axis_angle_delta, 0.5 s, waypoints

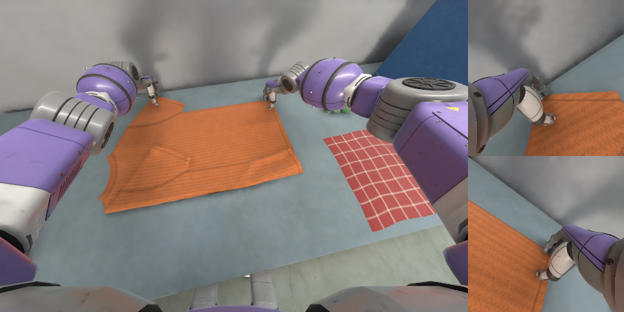R 676 -154 817, 0 0 -100, 98 20 0, 42, tips 15 19 124, 21 76 126, 4 75 125, -12 76 122. L 702 353 817, 0 0 -100, -98 -20 0, 42, tips 15 -19 124, 21 -75 125, 4 -75 125, -12 -75 122. Base. Head 0 62. Camera 139 0 1323, 47 0 -88, 0 -100 0

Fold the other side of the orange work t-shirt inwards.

right position: 0.0 0.1 -0.5; gripper: 4.2; thumb: 0.0 0.0 0.0
left position: 0.0 0.0 -0.4; rotation: 0.15 -0.91 0.39 0.1; gripper: 4.2; thumb: 0.0 0.0 0.0; index: 0.0 0.0 0.0
base: 0.0 0.0 0.0
head: 0.0 -0.1
